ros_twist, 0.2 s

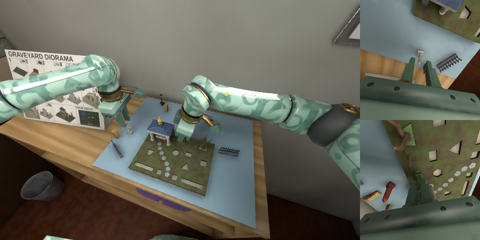R 470 38 869, 3 21 -98, -98 20 1, 7. L 502 267 888, 0 0 -100, -100 8 0, 24. Base. Camera 183 10 1281, 66 8 -74, 12 -99 0

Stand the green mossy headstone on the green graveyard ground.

right_twist: {linear: {x: 0.003, y: 0.005, z: -0.004}, angular: {x: 0.00, y: -0.02, z: -0.02}}
right_gripper: {position: 0.000}
left_twist: {linear: {x: 0.000, y: 0.000, z: 0.000}, angular: {x: 0.00, y: 0.00, z: 0.00}}
left_gripper: {position: 0.024}
cmd_vel: {linear: {x: 0.000, y: 0.000}, angular: {z: 0.00}}
